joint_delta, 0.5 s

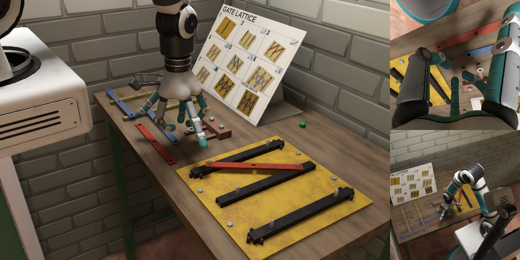R joints -16 36 128 -4 17 7, 429 102 70, -2 -3 -100, 98 21 -2, 29, tips 0 -23 133, 109 -35 133, 14 18 133, -14 18 132, -113 -37 129. Torso joints 770. Base. Camera 40 -538 512, 48 71 -52, 83 -56 0

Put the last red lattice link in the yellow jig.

R392547506528436745500t500500500i502499498m499501500r501501500l500500500
